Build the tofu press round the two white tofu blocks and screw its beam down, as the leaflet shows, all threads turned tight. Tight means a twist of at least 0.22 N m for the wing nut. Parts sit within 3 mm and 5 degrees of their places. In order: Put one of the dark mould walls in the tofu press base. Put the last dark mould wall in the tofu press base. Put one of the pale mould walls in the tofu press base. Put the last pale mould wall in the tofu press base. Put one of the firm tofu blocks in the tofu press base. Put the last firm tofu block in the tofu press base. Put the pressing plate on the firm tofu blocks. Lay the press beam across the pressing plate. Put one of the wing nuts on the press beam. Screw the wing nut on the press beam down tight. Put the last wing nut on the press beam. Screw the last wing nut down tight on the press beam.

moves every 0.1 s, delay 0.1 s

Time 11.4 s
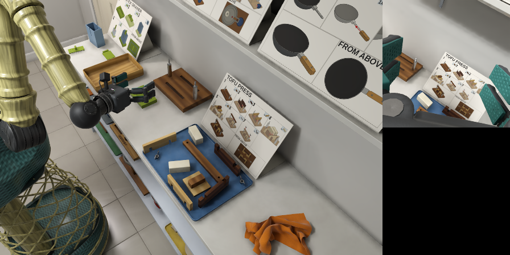C547 R457672455558518579581488443112e360593487

B500500468
R500500501 B500500474
B500500481
B500500488
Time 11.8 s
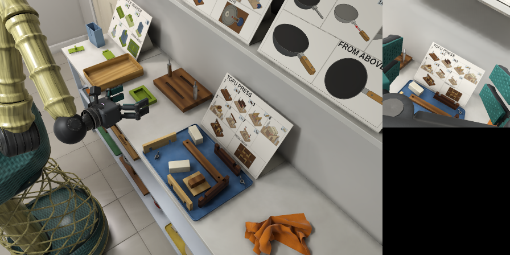C547 R455672439566518573575488435112e362593480

R500499502
hold
hold
hold
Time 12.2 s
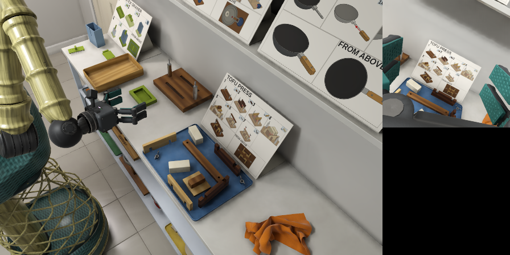C547 R454672436568518571574488433112e362593479

hold
R506507499497499504493
R513516498494498508481
R520525496492497511500
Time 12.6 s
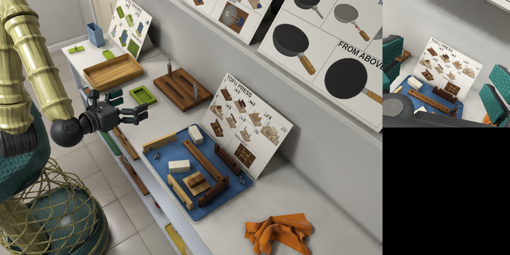C547 R456674435566523571575489434106e363593479

R525531494490497513482
R529537493490498514500
R531541494492500512482
R532543493494502509500e549519502
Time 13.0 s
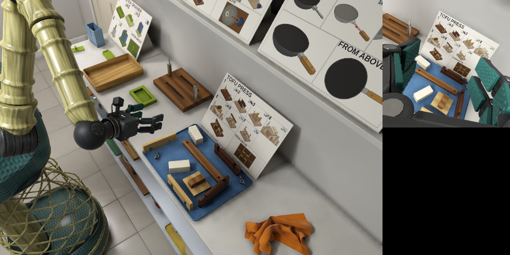C547 R467688433557545569579495439076e379598481

R531543493497503505483e547520499
R531543493498504502500
R530543493498504501484
R529543493498504501500
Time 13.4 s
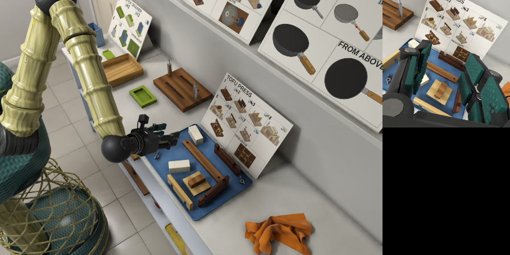C547 R481708429556552565577498436047e400606479

R529544493498504501491
R529545494498504502500
R528545494497503503500
R527544494496503503500
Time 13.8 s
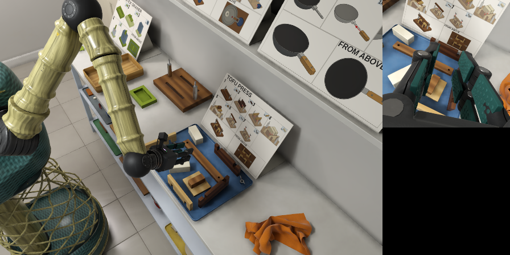C547 R494728426556556561574499433030e419617475

R526545494495503504500
R526546494495503505500
R526545495496503504500
R524544495497503504500
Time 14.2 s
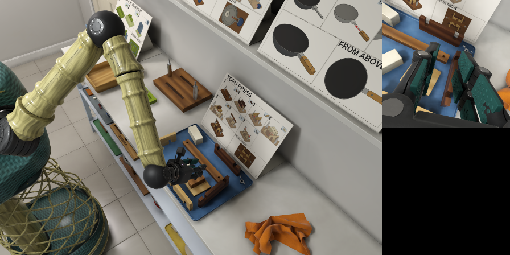C547 R506748424554563555572500430030e434630474

R522540495497503503500
R518533496497503502500
R514526497498503502500
R509517498
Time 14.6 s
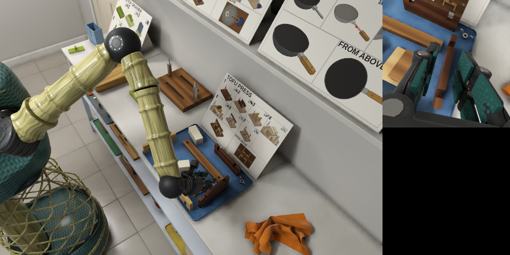C547 R515765421553568551569501428030e445644473

R505509499499501500500
R502503500499501500500
R500501501
hold
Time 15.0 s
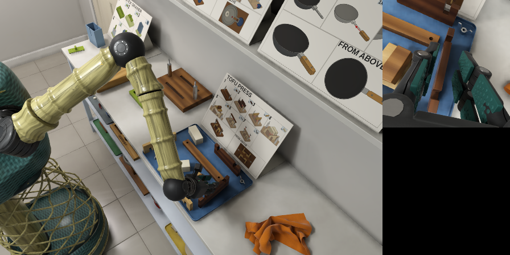C547 R517769421553569549568500427030e448648473

hold
hold
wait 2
R499498500
hold
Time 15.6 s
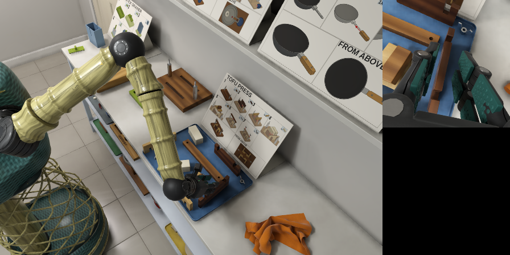C547 R517769421553569549568500427030e448648473

R499499500
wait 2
R506509506
R512520512
R513527513
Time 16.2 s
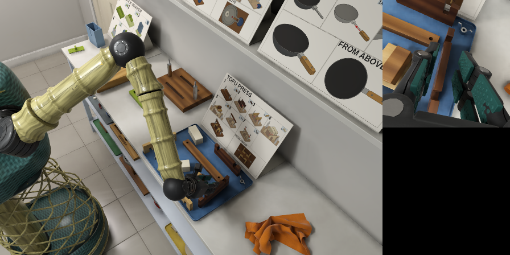C547 R518770422553569549568500427030e448649473

R512527510
R507522506
R504515504
R501508504
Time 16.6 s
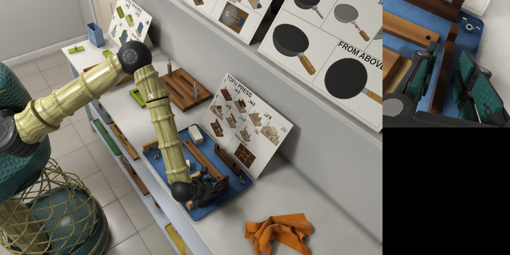C547 R523782426553569549568500427030e453657474

hold
hold
R499499500499500500470
hold
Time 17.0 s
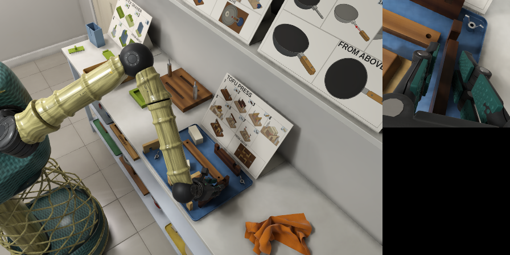C547 R524784427553569549568500427030e454659474

hold
hold
hold
hold
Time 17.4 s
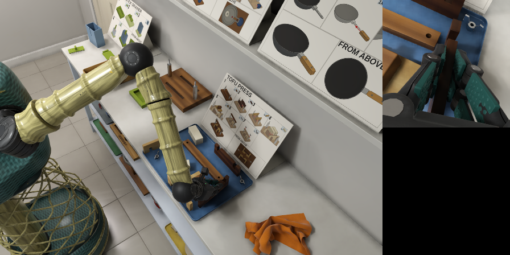C547 R524784427553570549568500427014e453659475

R500484500
R500469502500501499500e487478503
R497458512500502496500
R493456522501505491500
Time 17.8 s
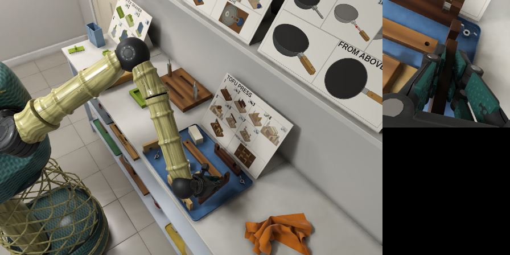C547 R524775428554569548567499426014e451654476

R491463532501507487500
R489473539500508485500
R487478544500508487500
R485479548501507490500
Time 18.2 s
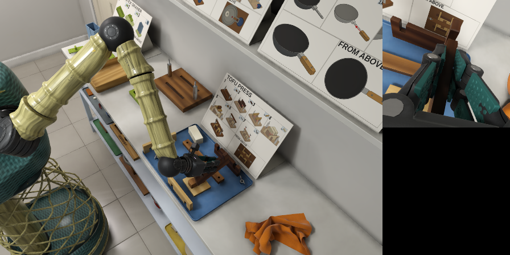C547 R520761442571557542558487419014e438643489

R485480549500505494500e458486542
R485481550499503499500e455485538
R485484552498500505500e452482532
R484486553497497510500e452479523
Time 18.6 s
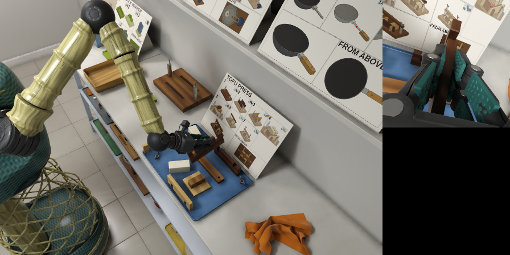C547 R514753464577553536551484416014e419637507

R484489549496495514500e457476511
R485490545496492516500e465474499
R486493542495490516500e476472485
R488495539495489515500e487467469
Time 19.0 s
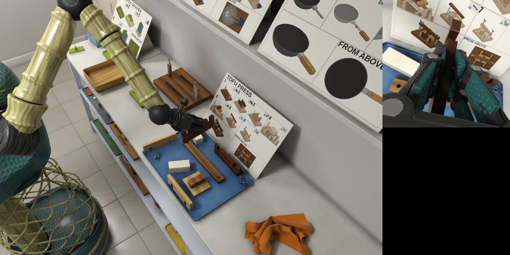C547 R507748485561569539561490421014e400627514

R488496537496487515500e494474471
R489496535496486514500e497488486
R489498535496485512500
R488499536497484511500
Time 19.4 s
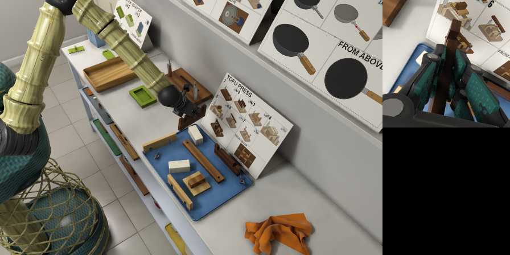C547 R502747501538582543576499435014e396618505

R488500535499483510500
R489501534500482508500
R489502534502482506500
R489503535503482505500
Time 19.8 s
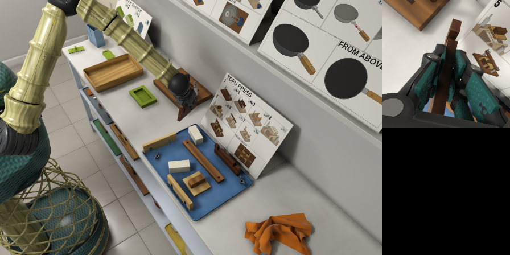C547 R497747517515587548590508456014e396620507

R488504536504481503500
R489504535505481502500
R489505534506481501500
R490506534507482500500
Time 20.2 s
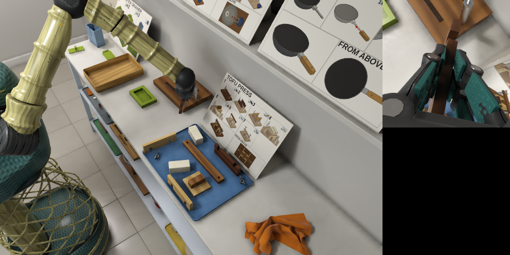C547 R492749532497584554598514483014e401622507

R490507534507482499500
R489507534508482498500
R489508536508483497500
R489510537508483497500
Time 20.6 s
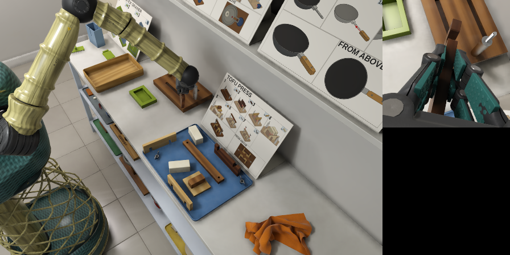C547 R488752548483578560599512512014e407626507

R488512539508483496500
R487514541509483496500
R486516543508484495500
R486519544507484494500
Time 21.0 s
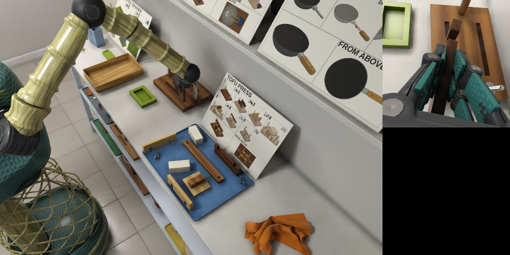C547 R482758565471572563592504538014e412632509

R486520546506485494500
R487521543505487494500
R490521533504490495500
R494519521503494496500
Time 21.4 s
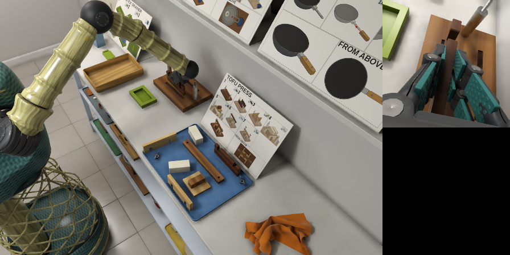C547 R477767584464570561582492557014e415642516

R498515510
R499510503
R499505500500500500500
R500502499
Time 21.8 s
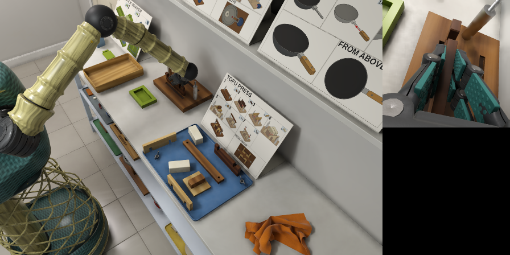C547 R476773588463570561579489560014e417648520

hold
hold
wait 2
R497504498
R494508498
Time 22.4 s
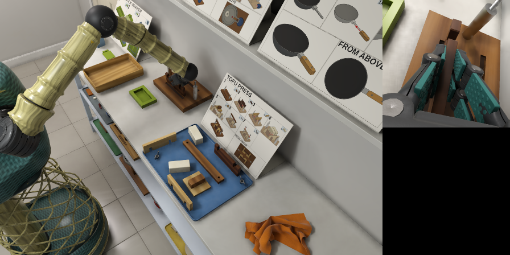C547 R476773588463570561579489560014e417648520

R495508499
R498505500
R499502501
R498501502
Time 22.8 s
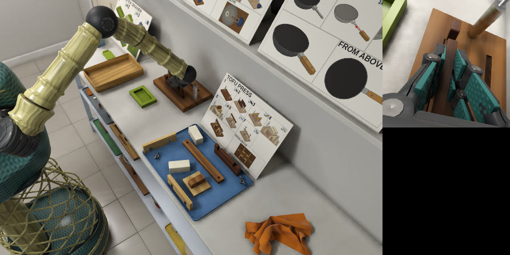C547 R474777588463570561579489560014e418649520

R498501502501500500500
R499501500501500501500
R499501499
R498501499499500502500
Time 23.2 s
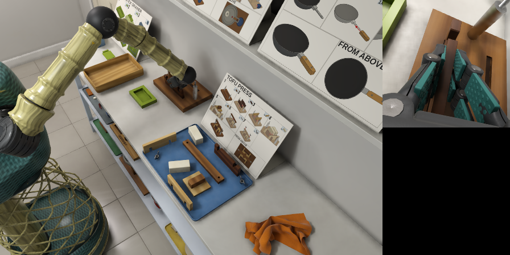C547 R474777588463569562579489560014e418649520

R500501500496500505500
R502501502494500507500
R502502502495500506500
R501502500498500504500
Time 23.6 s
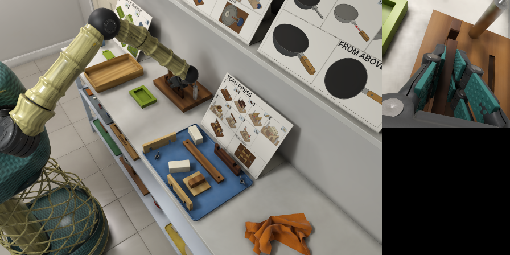C547 R474777588459570559580497560014e419652521

R501502499
hold
hold
R499500500500500500512
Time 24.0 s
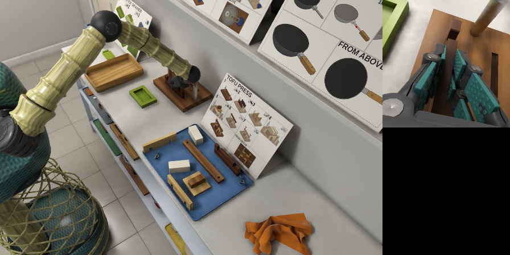C547 R475778588456569558580500560014e420654522

hold
hold
R500500501
hold
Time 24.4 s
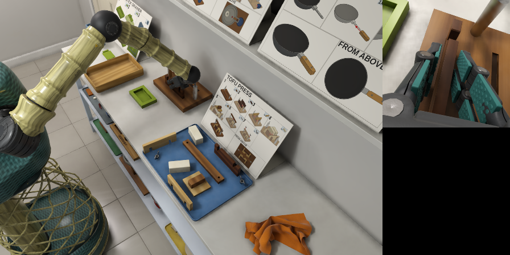C547 R475778588456569558580500560026e420654522

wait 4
R500500500
hold
hold
R500485500
R500471499500501500500
R503463492500506500500
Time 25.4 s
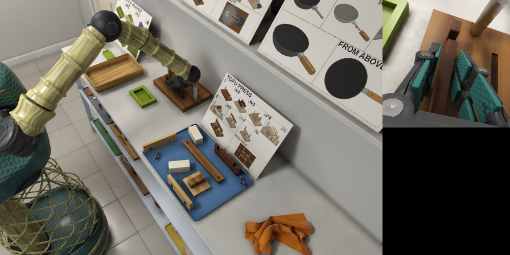C547 R475776589456569558580501560026e420653521

R508465485500511500500
R513477478501515499500
R515490475501517499500
R515496474500518500500
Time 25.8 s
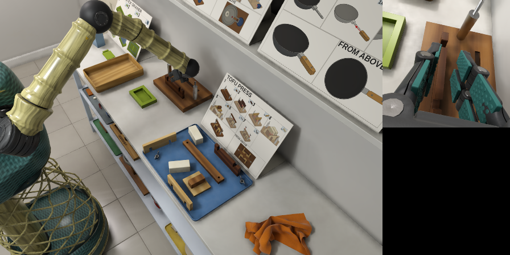C547 R479763583466569564588499547026e415641516

R515497474500519500500
R515497474500519499500
R515497474499519499503
R515497473498519500500
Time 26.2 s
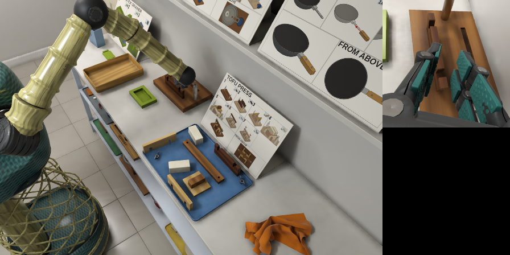C547 R485761571486569571598499520026e413633509

R515499473498519501500
R515498474499519501500
R515499474498519501500
R514499474498518502500
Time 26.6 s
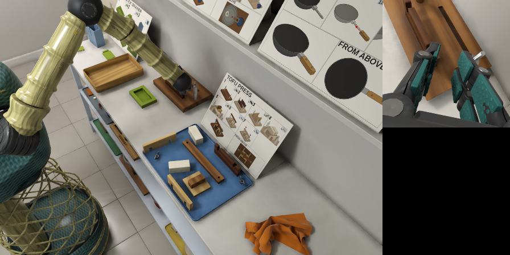C547 R492760559506570571600500492029e411628506

R513499475498518502500
R514500475498519503500e495493496
R514500475498519504500
R514500475499518504500
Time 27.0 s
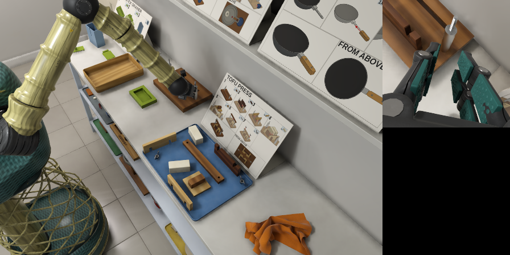C547 R498760548523573565593503464029e408625504

R514500476499518504500
R513500475499519504500
R512501475500519504500
R513501477500518503500
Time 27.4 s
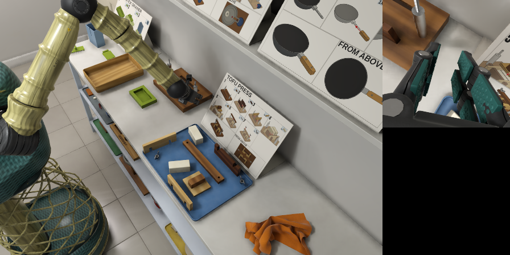C547 R504760537535575556579508439029e407623503

R514502477500518503500
R512502477501518503500
R512502477502519503500
R512502477501519503500
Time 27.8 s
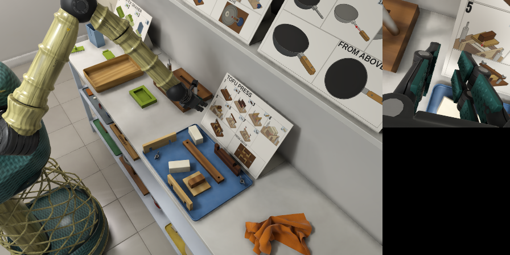C547 R510761526545577545559512420029e408623502

R512502477501519502500e500501500
R512502478501519501500e498503505
R511502478500519500500e497505510
R511502479500519500500
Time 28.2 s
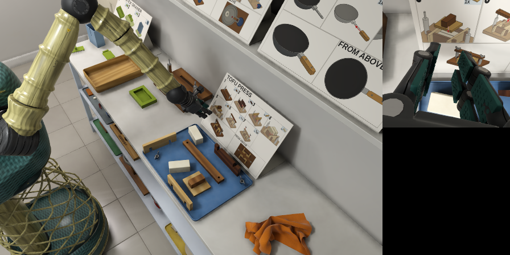C547 R516762516554578533533516407029e408624502

R511503479500519499500
R511503479499519499500
R510503480499519499500
R510502481499519499500
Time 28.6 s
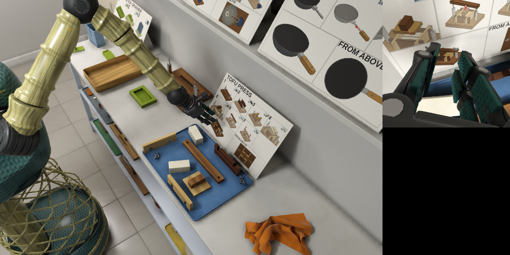C547 R521764506561577516506516401029e407627507

R510503481498519498500
R510503481497519498500
R509503482496519498500
R509503482496519498500
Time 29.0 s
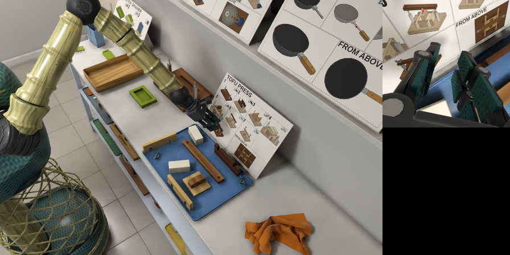C547 R525765498565576496477514404029e407632514

R509503482496518499500
R509504482495518499500
R509504482495519499500
R508504483495518499500
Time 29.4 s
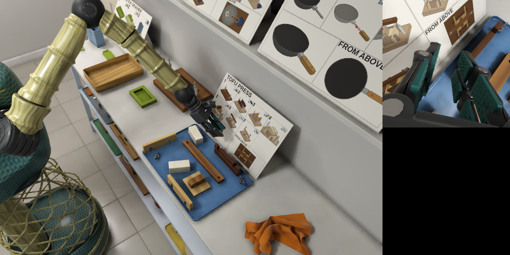C547 R529766489562574474452509413029e409638519

R508504483495518500500
R508504483494518500500
R508503484495516500500
R506503487496513500500
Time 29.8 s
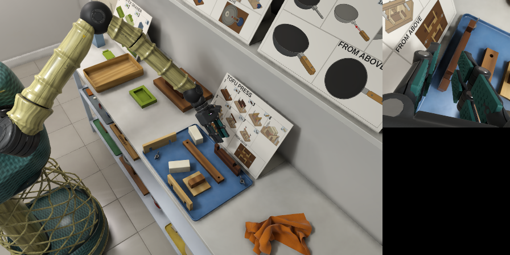C547 R533768481551571452429503429029e415646520

R504501490496511499500
R502501493497507499500
R502501497499504500500
hold
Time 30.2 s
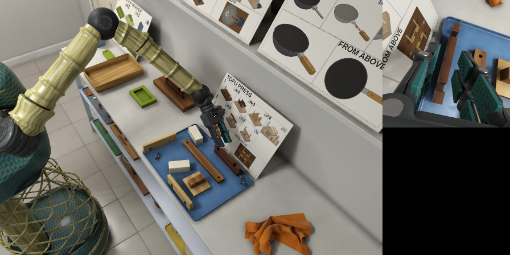C547 R535769477543568441419500441029e419651521

R500500499499501500500
hold
hold
hold
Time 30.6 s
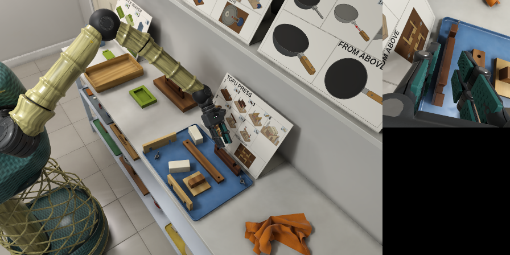C547 R535770476542568439418500443029e420652521

hold
hold
R504506493
R508512485
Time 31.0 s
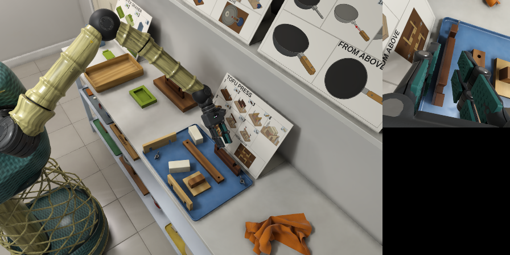C547 R535770476542567439418500443029e420652521

R510517481e514515497
R511519481e515517497
R508520484e515517497
R506518487e512515499
